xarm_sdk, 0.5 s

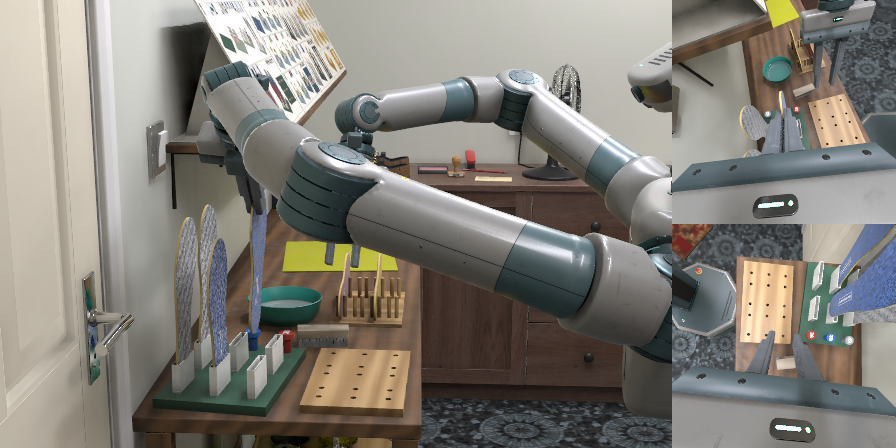R 623 -151 993, 0 38 -93, 99 13 5, 34. L 722 -10 1112, 15 -62 -77, -99 -14 -7, 3. Base. Camera 54 1469 1446, 33 -92 -22, -94 -34 -1
right.set_servo_cartesian([623.4, -150.7, 992.6, 176.8, -22.1, 98.8])
right.set_gripper_position(223)
left.set_servo_cartesian([721.8, -10.0, 1111.6, -174.4, -39.3, -85.5])
left.set_gripper_position(22)
base.move(0.0, 0.0, 0.0)

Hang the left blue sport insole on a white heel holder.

right.set_servo_cartesian([623.5, -150.6, 992.6, 176.8, -22.0, 98.8])
left.set_servo_cartesian([745.0, -8.3, 1106.4, -173.0, -39.1, -86.0])
left.set_gripper_position(1)
